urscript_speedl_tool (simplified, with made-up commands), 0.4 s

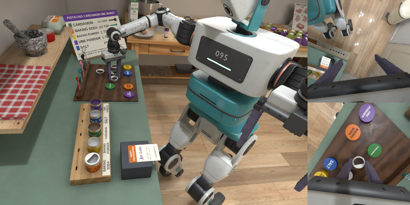R -168 648 1041, 0 100 0, -79 0 -61, 49. L 304 353 273, 0 100 0, 64 0 -76, 128. Base. Camera 684, 7 62 78, 99 -11 0

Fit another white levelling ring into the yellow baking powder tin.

right: speedl(in_tool([0.142, 0.105, -0.079, 0.00, 0.00, 0.00]), a=5)
right: rq_move(178)
left: speedl(in_tool([0.000, 0.000, 0.000, 0.00, 0.00, 0.00]), a=5)
left: rq_move(0)
set_base([0.000, 0.000, 0.000])
